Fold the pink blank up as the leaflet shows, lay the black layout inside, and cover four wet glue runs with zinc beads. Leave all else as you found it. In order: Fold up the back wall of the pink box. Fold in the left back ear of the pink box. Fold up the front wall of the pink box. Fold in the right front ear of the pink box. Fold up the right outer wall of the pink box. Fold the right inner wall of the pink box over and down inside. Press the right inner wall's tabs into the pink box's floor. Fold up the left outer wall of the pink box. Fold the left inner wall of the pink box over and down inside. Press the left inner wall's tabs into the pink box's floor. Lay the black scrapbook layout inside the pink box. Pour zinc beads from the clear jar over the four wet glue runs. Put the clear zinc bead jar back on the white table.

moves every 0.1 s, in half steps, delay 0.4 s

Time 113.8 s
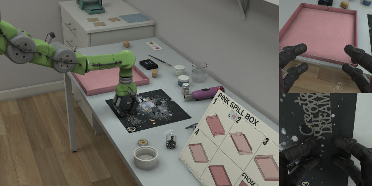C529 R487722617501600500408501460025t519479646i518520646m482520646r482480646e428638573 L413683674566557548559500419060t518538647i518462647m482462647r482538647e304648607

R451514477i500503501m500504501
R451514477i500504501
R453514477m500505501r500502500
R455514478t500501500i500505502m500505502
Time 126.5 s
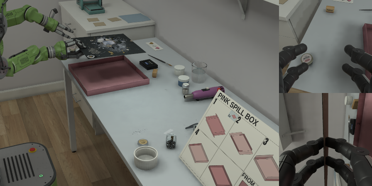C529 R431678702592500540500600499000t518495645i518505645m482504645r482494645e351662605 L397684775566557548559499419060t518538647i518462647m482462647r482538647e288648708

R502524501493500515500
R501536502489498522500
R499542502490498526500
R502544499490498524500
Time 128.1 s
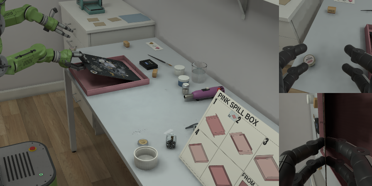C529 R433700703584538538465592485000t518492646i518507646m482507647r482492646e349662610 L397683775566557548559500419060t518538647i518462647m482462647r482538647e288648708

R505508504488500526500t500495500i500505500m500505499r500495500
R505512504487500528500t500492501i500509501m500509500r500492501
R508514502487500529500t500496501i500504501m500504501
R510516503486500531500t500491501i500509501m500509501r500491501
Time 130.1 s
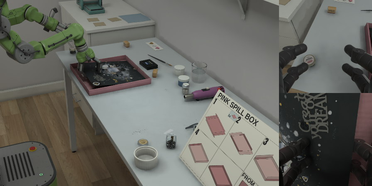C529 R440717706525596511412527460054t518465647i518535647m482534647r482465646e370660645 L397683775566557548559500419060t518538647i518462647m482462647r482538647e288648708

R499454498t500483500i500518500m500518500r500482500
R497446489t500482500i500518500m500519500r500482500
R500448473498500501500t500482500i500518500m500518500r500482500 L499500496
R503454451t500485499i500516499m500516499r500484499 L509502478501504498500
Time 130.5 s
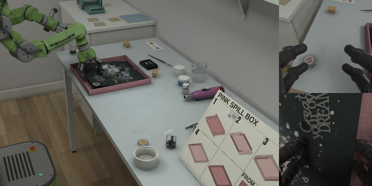C529 R441715706522597511412524460078t518452647i518546647m482546647r482453647e372660646 L397683775566557548559500419060t518538647i518462647m482462647r482538647e288648708

R506460431499500504500e493492488 L522504456501508496500e484516526
R508466412498500506500t500496500m500505500r500495500e483490474 L535508433502512494500
R509470400 L546510418502516492500
R509470396497502503500 L549512408502518492500
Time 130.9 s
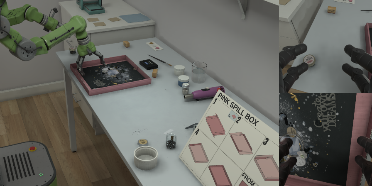C529 R441705702522597510412524460118t518432647i518567647m482567647r482433647e370657644 L397684775567557548559500419060t518538647i518462647m482462647r482538647e287649709

R509472396496502505500 L550512406502516492500
R511470397496500505500 L551512407502516492500
R511472395496500505500 L551512409502518492500
R509472394 L549512408502518492500
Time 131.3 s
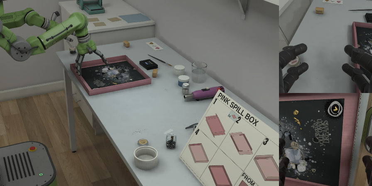C529 R443697681519598510411521460126t518426647i518574646m482574647r482425646e366655639 L407686758574553541549499413060t518538647i518462647m482462647r482538647e284652720

R509472394495502503500 L549512408502518492500
R509472394494500505500 L549512408502518492500
R510472399496500505500 L549512408502518492500
R507476414497500503500 L549512408502518494500
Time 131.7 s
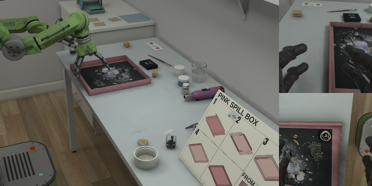C529 R445692662516598509410518460126t518426647i518574646m482574647r482426647e364652636 L417688741580548534540498409060t518538647i518462647m482462647r482538647e291656731

R505482435497502503500 L548512410502518494500
R503490463 L548512410502518492500
L548512410502518492500
L550512411502518492500
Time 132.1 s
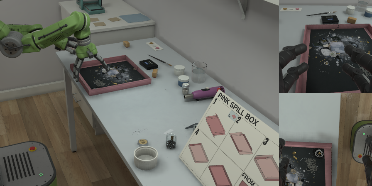C529 R447686641514599507410516460126t518426647i518574646m482574647r482426647e366648635 L428691721587543526529499404060t518538647i518462647m482462647r482538647e303661733

L547512414502518494500
L539510428501516496500
L529508446501512496500
L515504471
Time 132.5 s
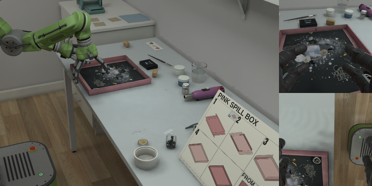C529 R448684634513599506409514460126t518426647i518574646m482574647r482426647e367647635 L439693702591538516517500402060t518538647i518462647m482462647r482538647e316664728

L502500492498504499500
hold
L497498503
hold
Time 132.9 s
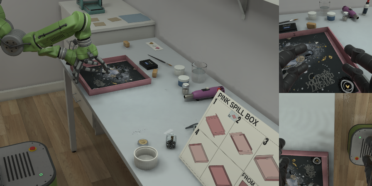C529 R448684634513599506409514460126t518426647i518574646m482574647r482426647e367647635 L447695687594534508508501400060t518538647i518462647m482462647r482538647e324665723

hold
L499498502
R498498501
hold
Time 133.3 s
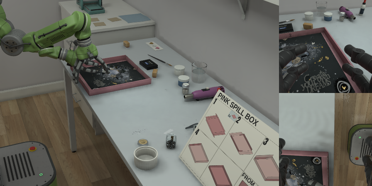C529 R448684634513599506409514460126t518426647i518574646m482574647r482426647e367647635 L447695687594534506507500400060t518538647i518462647m482462647r482538647e323664724

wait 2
B501498499
B503492496
R498498499 B507483491
B510474487
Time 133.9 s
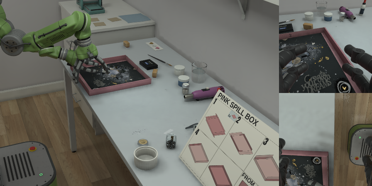C529 R448684634513599506409514460126t518426647i518574646m482574647r482426647e367647635 L447695687594534506507500400060t518538647i518462647m482462647r482538647e323664724

L504502495 B513466482
B516459478
B518452475
B520447472
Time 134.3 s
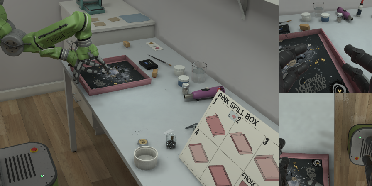C529 R451683628513599505409514462126t518426647i518574646m482574647r482426647e371647629 L451695681594534504505499400060t518538647i518462647m482462647r482538647e329664719

B522442470
B523439468
B523437467
B523436466
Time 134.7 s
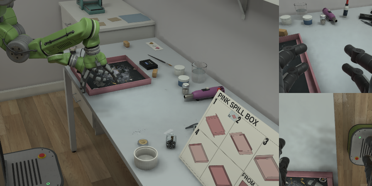C529 R462684603513599505406514469126t518426647i518574646m482574647r482426647e382647611 L466695656594534498497500400060t518538647i518462647m482462647r482538647e347664704

B523437467
B523439468
B522442470
B520446472
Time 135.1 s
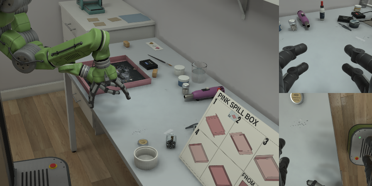C529 R476684565513599503403514479126t518426647i518574646m482574647r482426647e395647585 L486695617593534487487500401060t518538647i518462647m482462647r482538647e369664681

B518452475
B516459478
B513466482
B510474486
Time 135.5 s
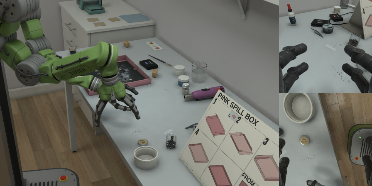C529 R483684537514599503402514487126t518426647i518574646m482574647r482426647e405647560 L497695588592535480479500402060t518538647i518462647m482462647r482538647e388664657

B507482490
B504491495
hold
hold
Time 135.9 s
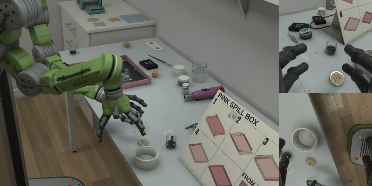C529 R486684515514599502401514493126t518426647i518574646m482574647r482426647e410647544 L503695565590534475473500404060t518538647i518462647m482462647r482538647e398664642

hold
hold
hold
hold
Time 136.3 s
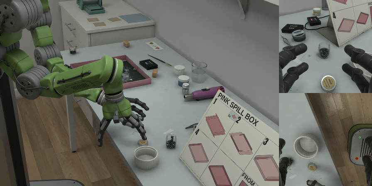C529 R486684514514599501401514493126t518426647i518574646m482574647r482426647e410647542 L503695564590534475473500404060t518538647i518462647m482462647r482538647e399664640

hold
hold
hold
L506520502
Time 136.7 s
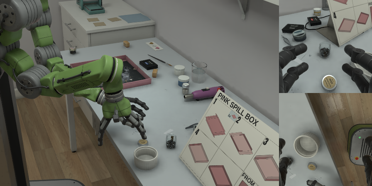C529 R486684514514599502401514493126t518426647i518574646m482574647r482426647e411647541 L504695564590534475473500404060t518538647i518462647m482462647r482538647e399664640

L518542499
L532558496
L544562494500502500500
L552556490
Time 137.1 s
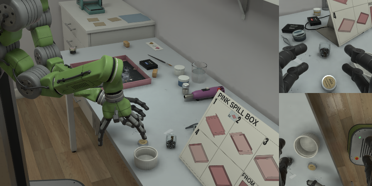C529 R486684514514599501401514493126t518426647i518574646m482574647r482426647e411647541 L504697564590534474473500404060t518538647i518462647m482462647r482538647e400665639

L555542487
L549528488
L538516490
L520506495
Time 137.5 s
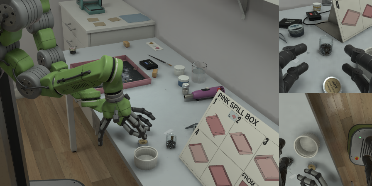C529 R486684514514599501401514493126t518426647i518574646m482574647r482426647e411647541 L513709562590534474472500404060t518538647i518462647m482462647r482538647e406666633

hold
L498500502
hold
hold
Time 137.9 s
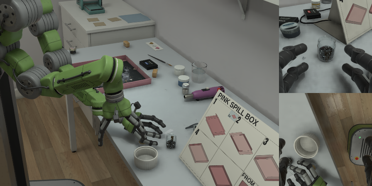C529 R487684514514599501401514493126t518426647i518574646m482574647r482426647e411647542 L522713560590534474472500404060t518538647i518462647m482462647r482538647e413665627

L506500500
L514504497
L522506493
L526508491
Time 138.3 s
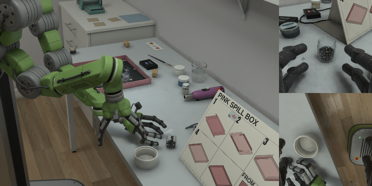C529 R486684514514599501401514493126t518426647i518574646m482574647r482426647e411647542 L522714560590534474472500404060t518538647i518462647m482462647r482538647e413665627

L528510491
L528510493
L524508495
L518506497
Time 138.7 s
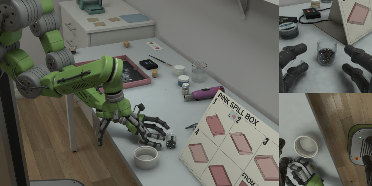C529 R486684514514599501401514493126t518426647i518574646m482574647r482426647e411647542 L527715558590534474472500404060t518538647i518462647m482462647r482538647e418664623

L508502498
hold
hold
Lt500497500i500503500m500503500r500497500
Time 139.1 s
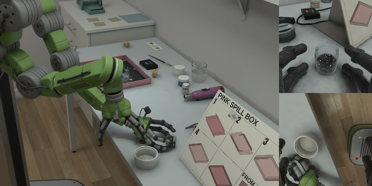C529 R486684514514599501401514493126t518426647i518574646m482574647r482426647e411647542 L532717557590534474472500404060t518538647i518462647m482462647r482538647e423662619

Lt500495500i500505500m500505500r500495500
Lt500495500i500505500m500505500r500495500
Lt500495500i500505500m500505500r500495500
Lt500495500i500505500m500505500r500495500
L498498502t500495500i500505500m500505500r500495500
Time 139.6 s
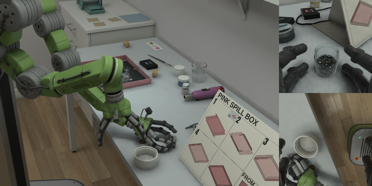C529 R486684514514599501401514493126t518426647i518574646m482574647r482426647e411647542 L532717557590534474472500404054t518535647i518465647m482465647r482535647e423662619

Lt500495500i500505500m500505500r500495500
Lt500495500i500505500m500505500r500495500
Lt500495500i500505500m500505500r500495500
Lt500495500i500505500m500505500r500495500
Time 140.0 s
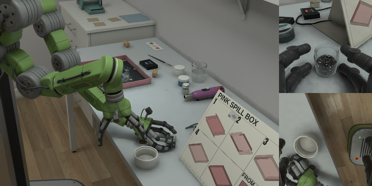C529 R486684514514599501401514493126t518426647i518574646m482574647r482426647e411647542 L532717557590534474472500404044t518530647i518469647m482469647r482531647e423662619

Lt500499500i500502500m500501500r500499500
Lt500494498i500509497m500510497r500491497
Lt500488496i500518494m500519494r500482494
Lt500482493i500525490m500526490r500475490
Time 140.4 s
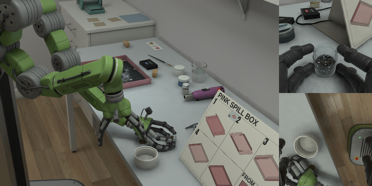C529 R486684514514599501401514493126t518426647i518574646m482574647r482426647e411647542 L532717557590534474472500404035t518525647i518474647m482474647r482526647e423662619

Li500524491m500525491r500476491
Lt500483494
hold
hold
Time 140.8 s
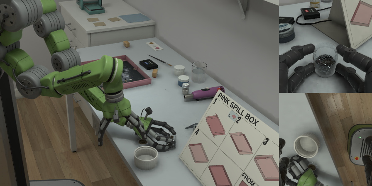C529 R486684514514599501401514493126t518426647i518574646m482574647r482426647e411647542 L532717557590534474472500404032t518524646i518476646m482475646r482524646e423662619

hold
hold
L494484502
L492468502
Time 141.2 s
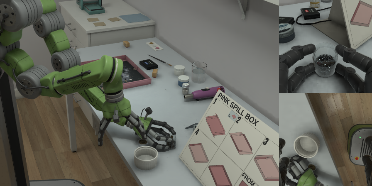C529 R486684514514599501401514493126t518426647i518574646m482574647r482426647e411647542 L532717557590535474472500404031t518523646i518476646m482476646r482524646e423662619

L488452505
L486440507
L484436509
L483438513500498498500
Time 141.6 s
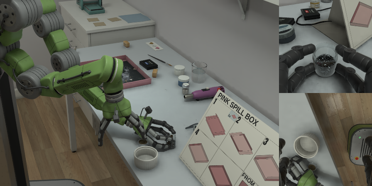C529 R487684514514599501401514493126t518426647i518574646m482574647r482426647e411647542 L531715557590535474472500404031t518523646i518476646m482476646r482524646e422662620

L481450529500492500500
R500498506 L482458545498488504500
R503498526 L479472567498482506500
R506496552 L478482585498476508500
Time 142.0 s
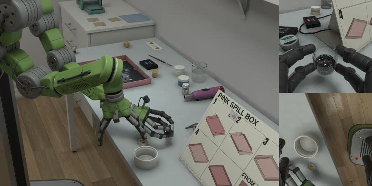C529 R486684514514599502401514493126t518426647i518574646m482574647r482426647e411647542 L528702558590535474472500404031t518523646i518476646m482476646r482524646e416662625

R512496580 L476488595500474508500
R515496599 L477490599500472510500
R517494607 L477492601498470510500
R519494607 L477492601498470510500
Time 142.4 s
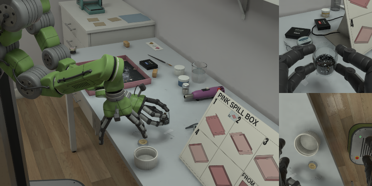C529 R488684521514599501401514493126t518426647i518574646m482574647r482426647e410647542 L523696574591539487486498401031t518523646i518476646m482476646r482524646e409661632

R519494607 L477492601500470510500
R517494609 L477492601500470510500
R517494609 L477492601500470508500
R519494607 L477492601500472508500
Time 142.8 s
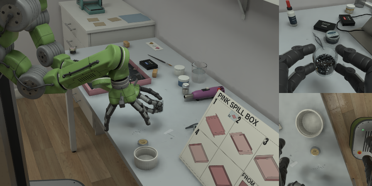C529 R491683540514599501401514493126t518426647i518574646m482574647r482426647e411648544 L519695592589546502503497400031t518523646i518476646m482476646r482524646e402661639

R519494609 L477492601500472510500
R519494605 L477492599500470510500
R514496587 L480494583500474508500
R511496566 L485494563500480506500
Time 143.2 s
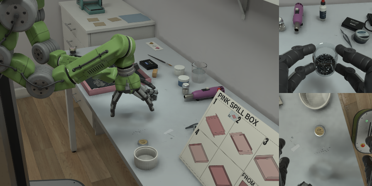C529 R495682563514599500401514493126t518426647i518574646m482574647r482426647e417649547 L514693613584552518523498403031t518523646i518476646m482476646r482524646e396660643

R506498536 L492496534
L497498512
hold
hold
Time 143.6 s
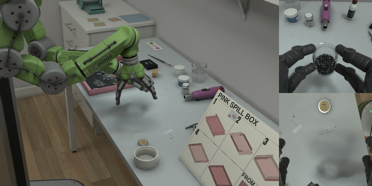C529 R499682582514599500401514493126t518426647i518574646m482574647r482426647e424648553 L510692631576557531539499408030t519523646i518476646m482476646r482524646e393658645

hold
R498498500
B500503502
B501511510
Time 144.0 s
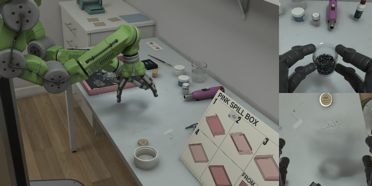C529 R499682583514599501401514493126t518426647i518574646m482574647r482426647e425648553 L509692633575557533541499409030t519523646i518476646m482476646r482524646e393658645

B502524521
B502536531
B502546540
B502554546
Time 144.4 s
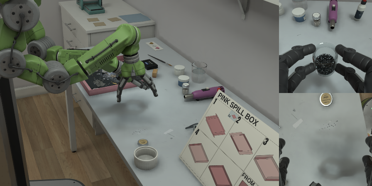C529 R499682587514599502401514491126t518426647i518574646m482574647r482426647e425648555 L509692637574557535542500409030t519523646i518476646m482476646r482524646e392658647

B502559550
B502560552
B502558551
B501553547
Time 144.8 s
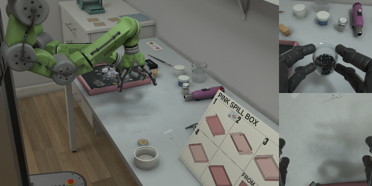C529 R498682617513599503403514481126t518426647i518574646m482574647r482426647e428648579 L503692668570557542551500414030t519523646i518476646m482476646r482524646e385658666

B501546541
B502537533
B502526522
R502500492500500500500 B501513511
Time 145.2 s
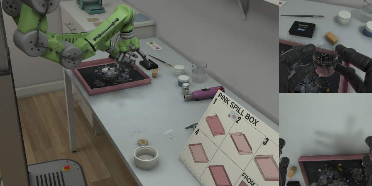C529 R491682659513599505407514467126t518426647i518574646m482574647r482426647e428648610 L488692709564557551563499423030t519523646i518476646m482476646r482524646e372658690

hold
hold
hold
hold
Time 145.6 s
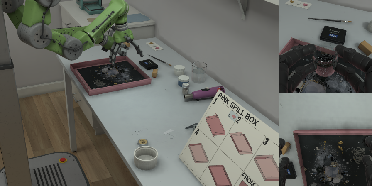C529 R486682679513599505409514461126t518426647i518574646m482574647r482426647e426648625 L479692729560557556569499427030t519523646i518476646m482476646r482524646e365658701

hold
hold
hold
hold
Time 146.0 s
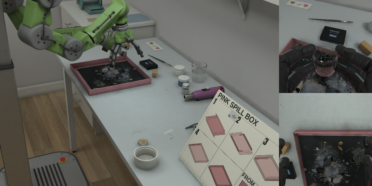C529 R486682677513599506409514461126t518426647i518574646m482574647r482426647e426648625 L480692727560557556569500427030t519523646i518476646m482476646r482524646e365658700

hold
L500502500494498505500
L501508502488498511500
L500514506482496520500
